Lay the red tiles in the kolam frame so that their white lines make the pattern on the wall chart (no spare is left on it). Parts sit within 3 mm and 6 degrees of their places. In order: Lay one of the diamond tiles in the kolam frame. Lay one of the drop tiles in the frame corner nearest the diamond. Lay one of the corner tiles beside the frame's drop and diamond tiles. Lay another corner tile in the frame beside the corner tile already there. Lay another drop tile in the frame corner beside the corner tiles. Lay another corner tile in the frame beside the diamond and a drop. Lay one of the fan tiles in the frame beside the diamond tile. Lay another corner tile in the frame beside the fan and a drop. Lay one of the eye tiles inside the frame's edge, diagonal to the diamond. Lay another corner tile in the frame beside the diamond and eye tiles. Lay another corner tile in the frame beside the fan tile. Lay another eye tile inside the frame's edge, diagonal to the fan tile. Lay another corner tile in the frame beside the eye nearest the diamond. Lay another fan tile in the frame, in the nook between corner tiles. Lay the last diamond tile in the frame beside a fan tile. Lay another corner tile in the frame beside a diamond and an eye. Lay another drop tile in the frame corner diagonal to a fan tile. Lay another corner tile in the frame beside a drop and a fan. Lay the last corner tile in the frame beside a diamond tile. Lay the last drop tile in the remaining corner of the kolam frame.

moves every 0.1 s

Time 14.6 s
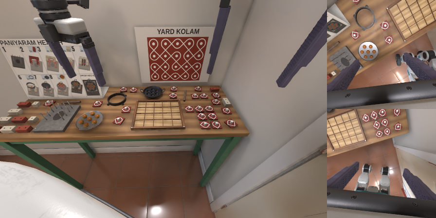C544 R547530309500600500592500461128e583477245 L437552345500600500592500461128e393490284 E523543

hold
B500500502
B500500508
B500500516
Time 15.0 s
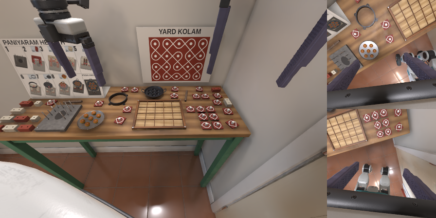C544 R547530309500600500592500461128e583477245 L437552345500600500592500461128e393490284 E523543

B500500524
L499500500 B500500531
R499500500 B500500538
B500500545
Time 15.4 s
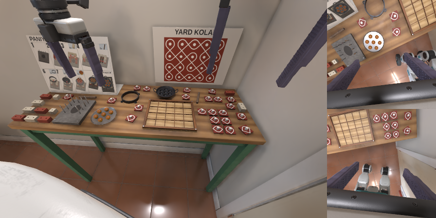C544 R546530309500600500592500461128e584477244 L437552345500600500592500461128e394490285 E523543

L499500499 B500500552
B500500558
B500500563
B500500568
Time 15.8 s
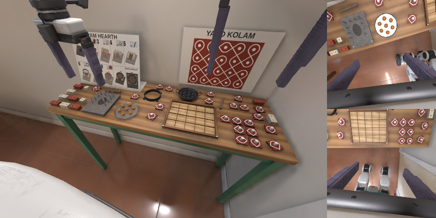C544 R546530309500600500592500461128e584477243 L436552344500600500592500461128e394490286 E523543

B500500572
R499500501 L499500500 B500500575
B500500578
B500500580
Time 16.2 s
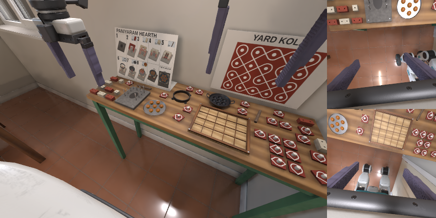C544 R546530310500600500592500461128e584477243 L436552344500600500592500461128e395490286 E523543

B500500582
B500500582
B500500582
B500500580
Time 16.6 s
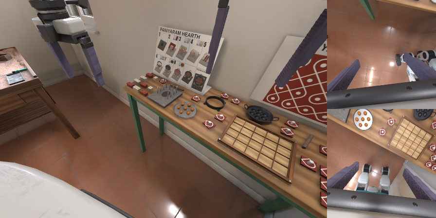C544 R546530310500600500592500461128e584477243 L436552344500600500592500461128e395490286 E523543

B500500579
B500500576
B500500573
B500500569
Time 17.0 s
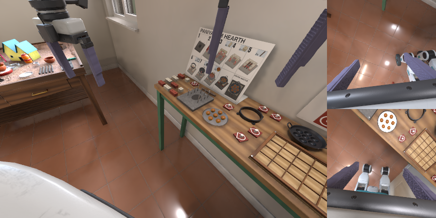C544 R546530310500600500592500461128e583477246 L436552344500600500592500461128e392490283 E523543

B500500564
B500500559
R501500499 L501500500 B500500554
B500500547
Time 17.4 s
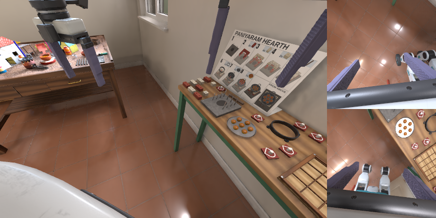C544 R546530309500600500592500461128e584477244 L436552344500600500592500461128e394490285 E523543

B500500540
B500500533
B500500526
L501500500 B500500518
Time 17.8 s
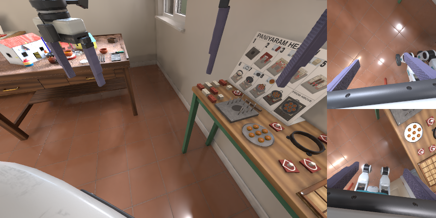C544 R546530309500600500592500461128e583477245 L436552344500600500592500461128e393490284 E523543

R501500500 B500500510
L501500501 B502500503
R501500500 B509500500
B520500500
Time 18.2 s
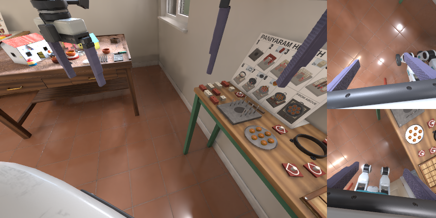C543 R547530310500600500592500461128e583477245 L437552345500600500592500461128e393490283 E523543

B532500501
B542500501
B551500500
B558500500
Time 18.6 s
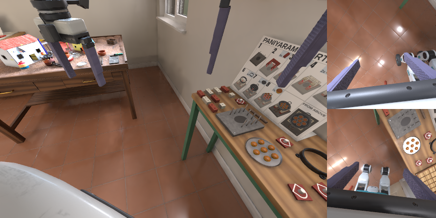C544 R547530310500600500592500461128e582477243 L437552345500600500592500461128e392490281 E523543

B562500500
B564500501
B563500501
B561500500
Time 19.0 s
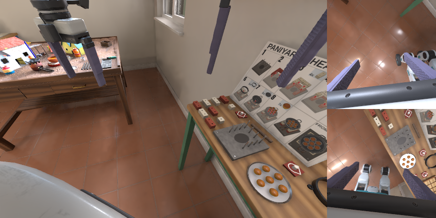C544 R547530309500600500592500461128e582477242 L437552345500600500592500461128e392490280 E523543

B556500500
B550500501
B541500501
B531500500
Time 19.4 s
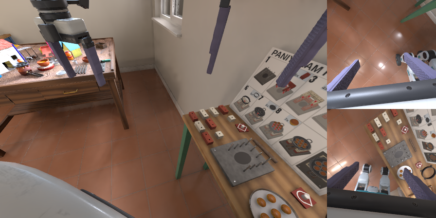C544 R547530309500600500592500461128e582477244 L437552345500600500592500461128e392490282 E523543

B520500500
hold
B501500500
B500500500
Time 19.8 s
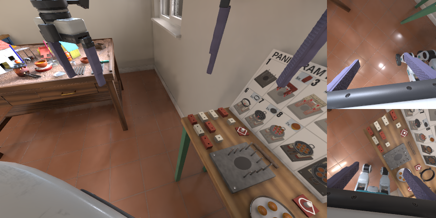C544 R547530310500600500592500461128e583477246 L437552345500600500592500461128e393490284 E523543

B502500500
L501501501 B504500500
B505500500
B506500500
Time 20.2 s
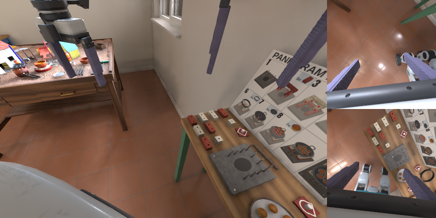C544 R547530309500600500592500461128e583477245 L437552345500600500592500461128e393490283 E523543

B506500500
B507500500
B507500500
B508500500
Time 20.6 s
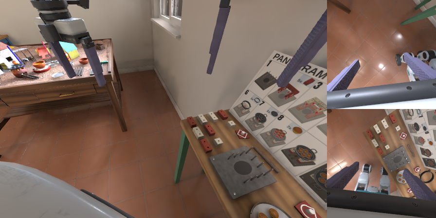C544 R547530309500600500592500461128e583477245 L437552345500600500592500461128e393490283 E523543

B508500500
B509500500
B509500500
B510500500
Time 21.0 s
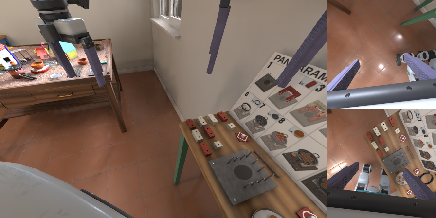C544 R547530309500600500592500461128e583477246 L437552345500600500592500461128e393490284 E523543

B510500500
B511500500
B511500500
B510500500
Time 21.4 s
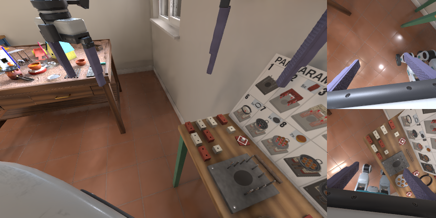C544 R547530309500600500592500461128e583477245 L437552345500600500592500461128e393490283 E523543

B510500500
B511500500
B511500500
B510500500
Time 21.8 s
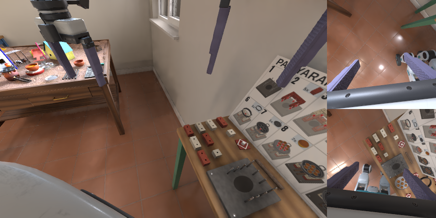C544 R547530309500600500592500461128e583477245 L437552345500600500592500461128e393490283 E523543

B509500500
B509500500
B509500500
B509500500
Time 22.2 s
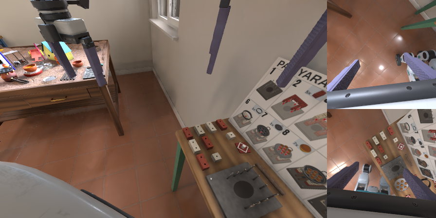C544 R547530309500600500592500461128e583477245 L437552345500600500592500461128e393490283 E523543

B508500500
B507500500
B506500500
B506500500
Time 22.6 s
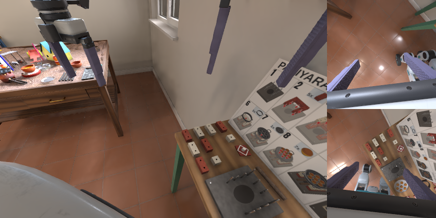C544 R547530309500600500592500461128e583477245 L437552345500600500592500461128e393490283 E523543

B505500500
B504500500
B503500500
hold
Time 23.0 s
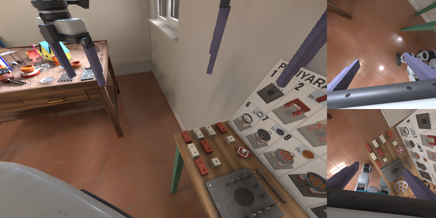C544 R547530309500600500592500461128e583477246 L437552345500600500592500461128e393490284 E523543

hold
hold
hold
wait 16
R507507499500501500460 L497500494
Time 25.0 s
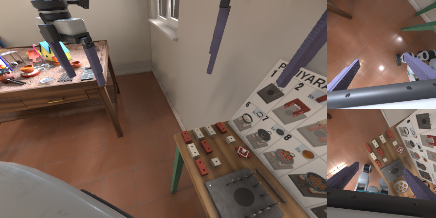C544 R547530309500600500592500461128e583477246 L437552345500600500592500461128e393490284 E523543

R515516499500503500460 L495500488
R523523498500507500460 L494500486
R528528497500510500500 L494500486
R531534497500511500460e524508491 L494500486
